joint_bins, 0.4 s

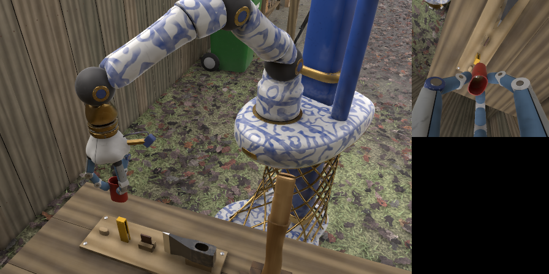R joints -9 46 -18 71 14 65 -38, 634 -16 906, 1 -1 -100, 88 47 0, 28, tips 0 -25 146, 18 10 145, -18 10 145. Torso joints 493. Base. Camera 854 565 1441, -54 -62 -57, -75 66 -1

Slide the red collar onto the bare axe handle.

99 98 127 141 119 145 156 23 128 129 127 128 128 128 128 127 129 128 128 128 128
